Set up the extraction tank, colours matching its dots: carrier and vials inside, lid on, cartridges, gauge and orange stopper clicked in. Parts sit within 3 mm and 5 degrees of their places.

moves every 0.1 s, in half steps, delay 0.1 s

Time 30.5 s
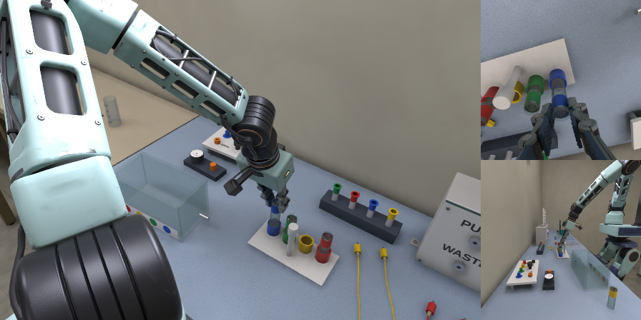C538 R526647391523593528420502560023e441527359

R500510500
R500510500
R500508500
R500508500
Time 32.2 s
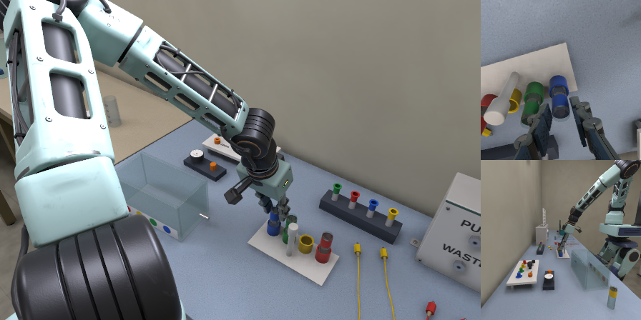C538 R526653391523593528420502560031e442532362

R497470497
R488448495500496500500
R475430495500488500500e489434451
R456428505500482500516e479434440
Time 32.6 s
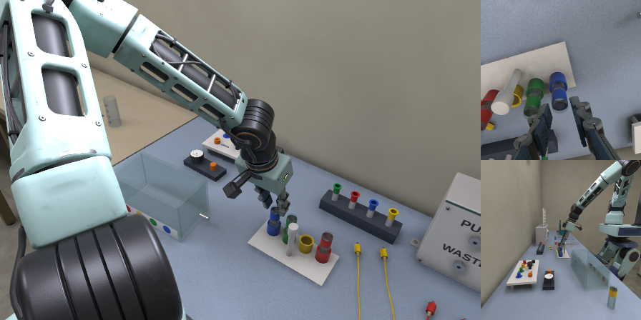C538 R525646390522593528419502559031e440527358

R430446518498478501500
R408466529498476501500
R402484535500476500500
R401494537501474502500
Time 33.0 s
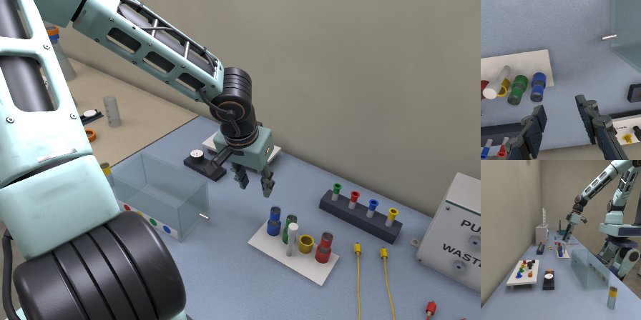C538 R513635393518594530412502547047e433516345

R399498538499474503500
R401498537499474503500
R401500537501474502500
R401500537501474502500
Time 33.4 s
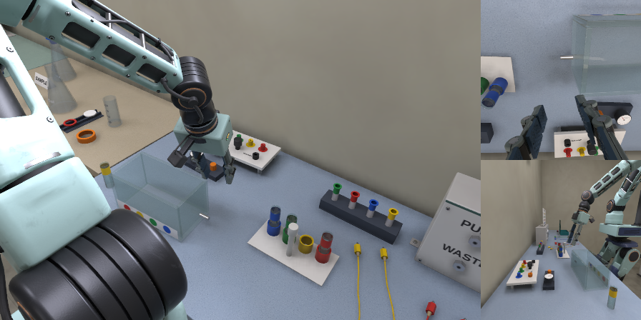C538 R489633401511594533404502528047e424515336

R401500537500474500500
R399498538500474500500
R401498537499476503500
R399498538499476503500
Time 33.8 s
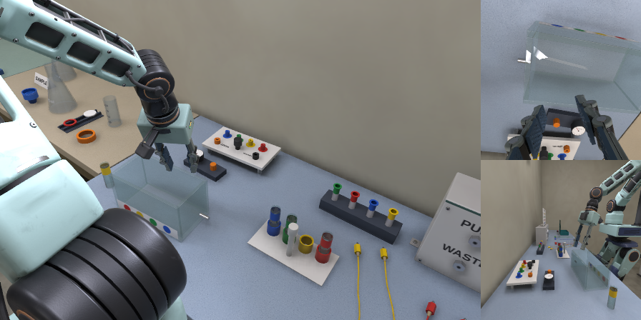C538 R467633409505594534400502509047e418516330

R399500538501474502500
R400500535501474502500
R403498537501474502500
R399500538501474502500
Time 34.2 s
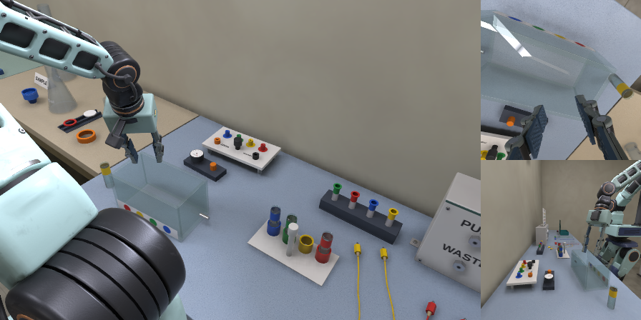C538 R445633417498594533400501490047e413520328

R401504537500476500500
R407514537500476500500
R413530536501476502500
R436538530501480502500
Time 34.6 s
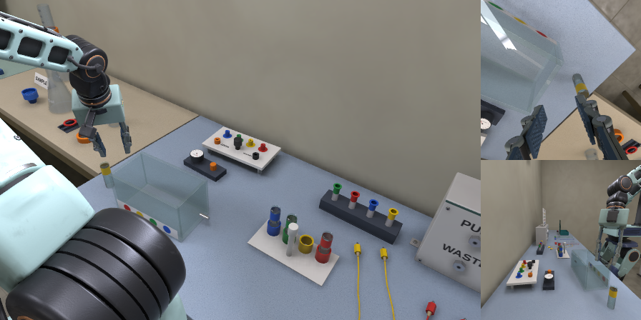C538 R423634425492595531404501472047e408526329

R464542520501486502500
R488532508501492502500
R499516503
hold
